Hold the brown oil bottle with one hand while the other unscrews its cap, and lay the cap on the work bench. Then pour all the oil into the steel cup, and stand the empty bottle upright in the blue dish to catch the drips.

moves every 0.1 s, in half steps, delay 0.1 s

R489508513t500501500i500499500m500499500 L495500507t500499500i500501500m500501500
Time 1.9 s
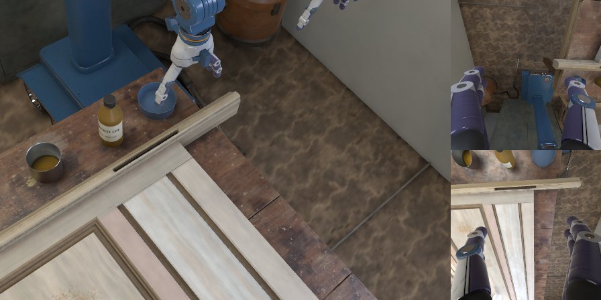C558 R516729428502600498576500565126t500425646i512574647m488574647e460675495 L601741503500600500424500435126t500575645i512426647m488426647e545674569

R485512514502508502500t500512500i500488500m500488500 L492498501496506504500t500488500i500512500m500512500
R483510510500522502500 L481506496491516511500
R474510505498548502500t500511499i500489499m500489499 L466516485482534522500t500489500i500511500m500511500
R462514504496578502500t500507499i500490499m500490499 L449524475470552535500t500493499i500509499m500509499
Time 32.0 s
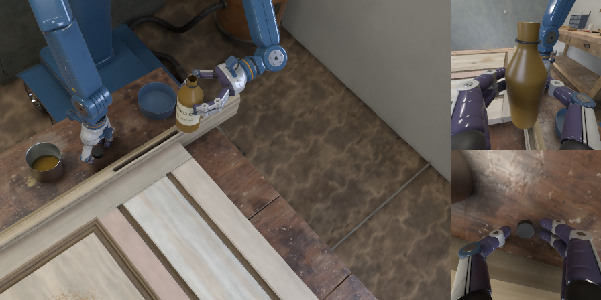C558 R463826439500600500541500591047t500467645i512531646m488531646e433695469 L522774452416518449449506586055t500536645i512464646m488465646e538714542

hold
hold
hold
hold
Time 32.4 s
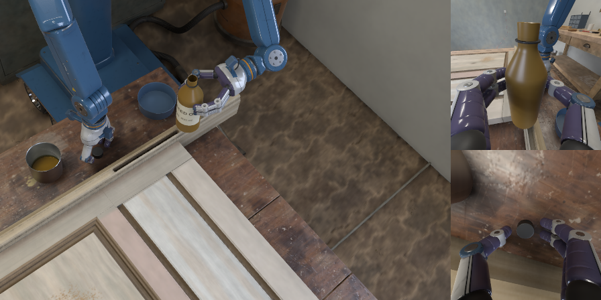C558 R463826439500600500541500591046t500468645i512531647m488531646e433695469 L522774452416518449449506586055t500536645i512464646m488465646e538714542

hold
R490498503
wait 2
R492496505
R492492505t500494501i500507500m500506501
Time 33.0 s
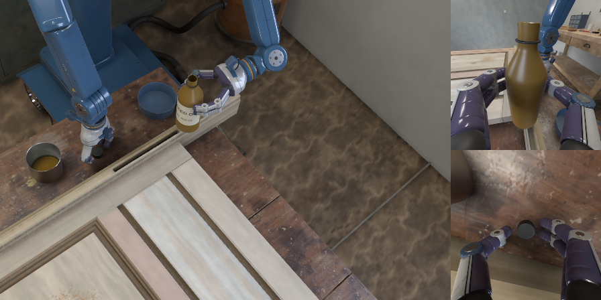C558 R463826438500600500541500591046t500468645i512531647m488531646e433695469 L522774452416518449449506586055t500536645i512464646m488465646e538714542

R492478505t500482501i500518500m500518501
R492460505502504502500t500476500i500524500m500524500
R491440511510528501500
R490430519520554502500t500490499
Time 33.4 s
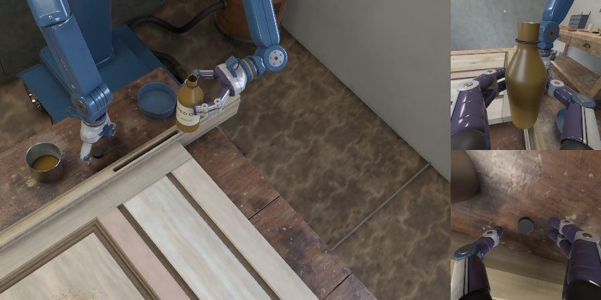C558 R463821439500600502544499590082t500450646i512549647m488549647e432692470 L522774452416518449449506586055t500536645i512464646m488465646e538714542

R497442530532578503500
R508460537542592502500
R526466537550600499500
R542464532556598496500
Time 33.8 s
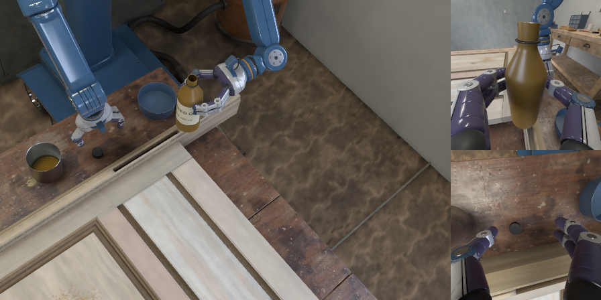C558 R465810445507597524585482550094t500444645i512555647m488555646e426688472 L522774452416518449449506586055t500536645i512464646m488465646e538714542

R559452524561596492500
R568442511563592487500
R578428496567588483500
R579420482568582479500
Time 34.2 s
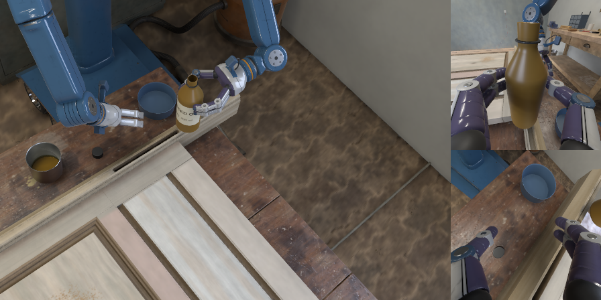C558 R480800449538579548592470476095t500444645i512555647m488555646e424692470 L522774452416518449449506586055t500536645i512464646m488465646e538714542

R575414468566572475500
R566414463562564473500
R557430468552552478500
R546450479545540485500
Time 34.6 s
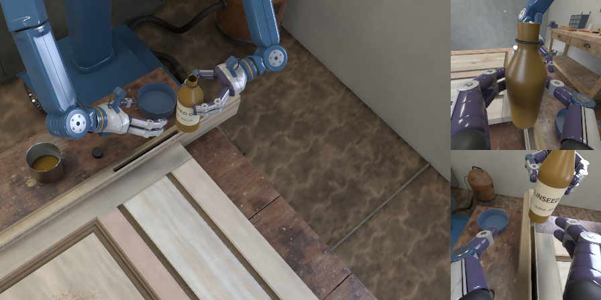C558 R496782442573547550564480426095t500444645i512555647m488555646e423696468 L522774452416518449449506586055t500536645i512464646m488465646e538714542

R536476494532524495500
R523496508518514502500
R511504509508506503500
hold
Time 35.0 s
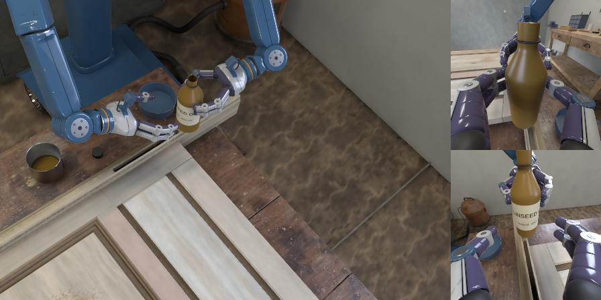C558 R504778441581536546551495414095t500444645i512555647m488555646e426698467 L522774452416518449449506586055t500536645i512464646m488465646e538714542

hold
hold
hold
R507504511t500503500m500499500
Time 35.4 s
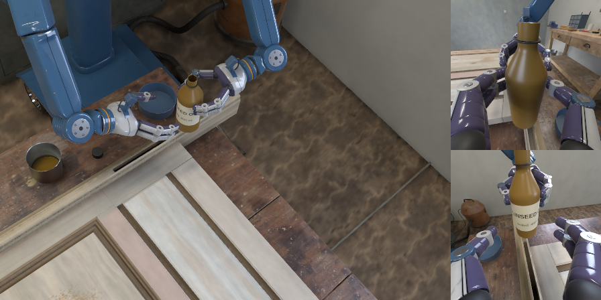C558 R504778441581535546551495414095t500444645i512555647m488555646e427698467 L522774452416518449449506586055t500536645i512464646m488465646e538714542

R522510520t500505500i500496500m500495500
R539516528t500504500
R550522533t500504500i500496500m500494500
R552522535i500496500
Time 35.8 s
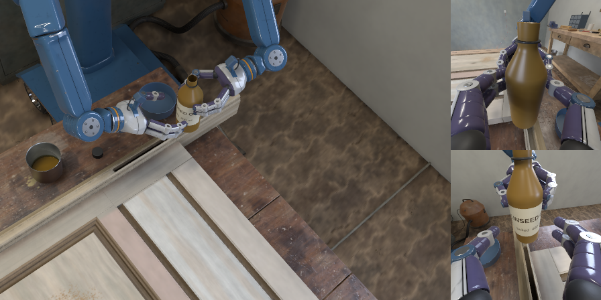C558 R511781445581535546551495414087t500448645i512552647m488552646e431698468 L522774452416518449449506586055t500536645i512464646m488465646e538714542

R546520531i500496500m500495500
R531512523500502500500t500502500i500496500
R518506514t500502500i500496500
R505502508t500503500
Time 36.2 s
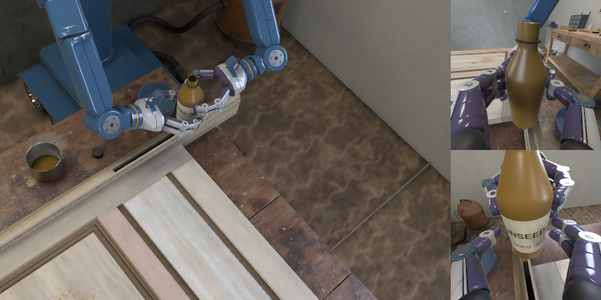C558 R520785450581535546551496414080t500450645i512548647m488547646e442700470 L522774452416518449449506586055t500536645i512464646m488465646e538714542

Rt500508500i500493500m500492500
Rt500502500i500499500m500499500
Rt500508500i500492500m500492500
Rt500501500i500496500m500495500
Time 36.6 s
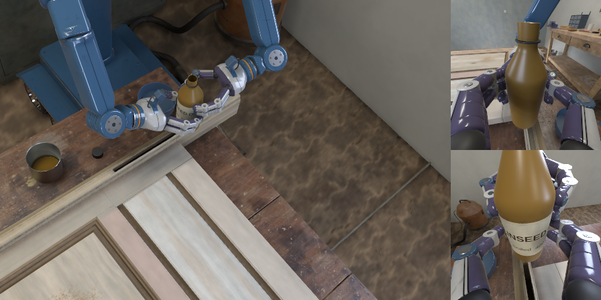C558 R520785450581535546550496414071t500455645i512544647m488543646e442700470 L522774452416518449449506586055t500536645i512464646m488465646e538714542

Rt500504500i500495500
Rt500505500i500495500m500495500
Rt500505500i500495500m500500501
Rt500505500i500495500m500501500
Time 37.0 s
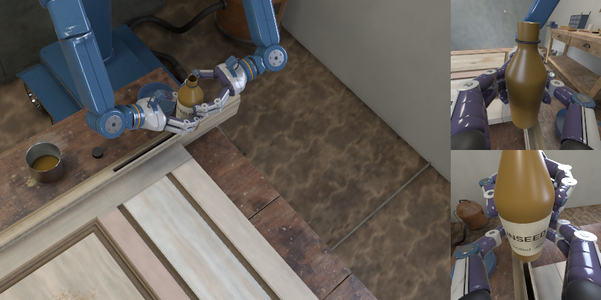C558 R520785450582535546550496414061t500460645i512538647m488538646e442700470 L522774452416518449449505586055t500536645i512464646m488465646e538714542

Rt500505500i500500499m500501500
Rt500511498i500491498m500490498
Rt500526493i500479495m500478496
Rt500537486i500467491m500468492
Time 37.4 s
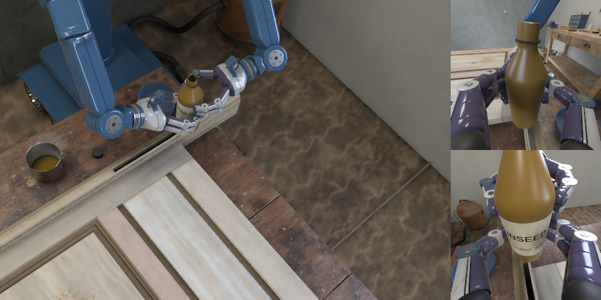C558 R520785450581535546550496414057t500464645i512538646m488538646e442700470 L522774452416518449449506586055t500536645i512464646m488465646e538714542

Rt500537486
Rt500538485i500467491m500468492
hold
hold
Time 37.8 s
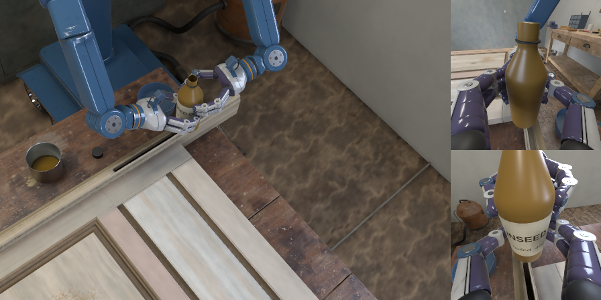C558 R520785450581535546550496414055t500465645i512536646m488537646e442700470 L522774452416518449449506586055t500536645i512464646m488465646e538714542

Lt500479495i500517497m500517497
Lt500499500i500501500m500501500
Lt500502500i500498500m500498500
Lt500504500i500496500m500496500
Lt500509500i500490500m500490500
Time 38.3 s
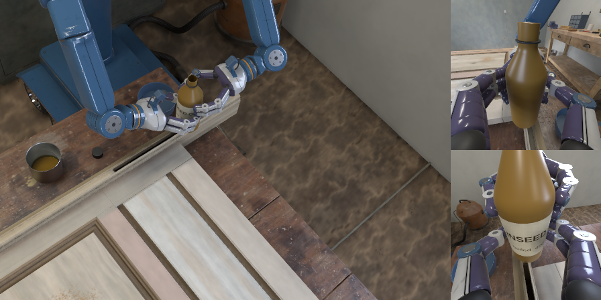C558 R520785450582535546550496414055t500465645i512536646m488537646e442700470 L522774452416518449449506586060t500540645i512462646m488462647e538714542

Lt500518500i500483500m500483500
Lt500514500i500487500m500486500
Lt500508500m500492500
Lt500501500i500498500
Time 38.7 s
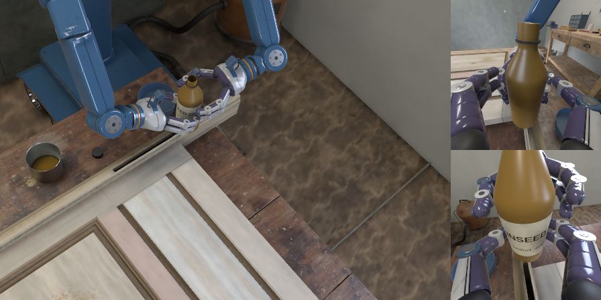C558 R520785450581535546550496414055t500465645i512536646m488537646e442700470 L522774452416518449449506586089t500554645i512448647m488448647e538714542

hold
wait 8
L501494512
L512494519
R490496499500502502500 L536492532
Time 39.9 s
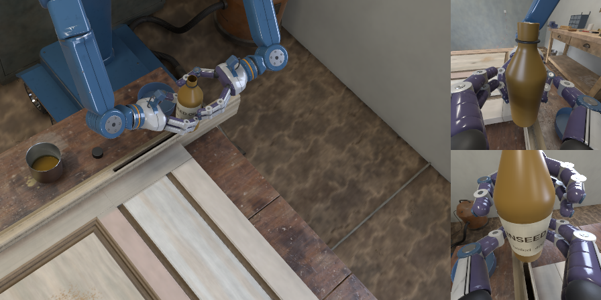C558 R520785450582535546550496414055t500465645i512536646m488537646e442700470 L524774453416518449449506586090t500554645i512447647m488447647e539714543

R479494494502506502500 L561490548
R458490482502512502500 L577482560
R432486467502522504500 L579474566
R419484454504536504500 L569468563
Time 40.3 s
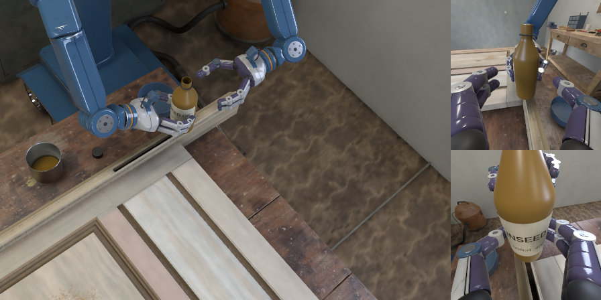C558 R515784448584536542545498411055t500465645i512536646m488537646e438699469 L537772461416518449449506586090t500554645i512447647m488447647e546712547

R420488450510552501500 L552468557
R433492453512562499500 L535472545
R445494458512564497500 L521480528500500500500
R454496461512562497500 L512488517
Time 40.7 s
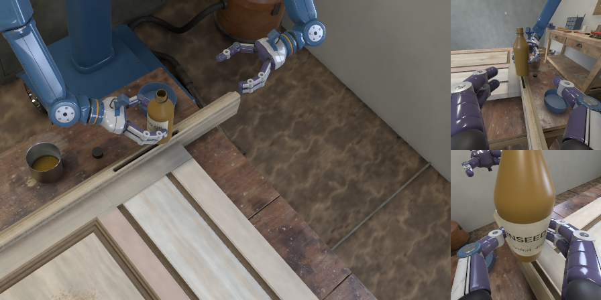C558 R502782437594533511510504401055t500465645i512536646m488537646e414696468 L548767470416518449449506586090t500554645i512447647m488447647e553706554

R456498462514564495500
R456498466513564493500
R451498471513562489500 L494496505
R443500476514562482500
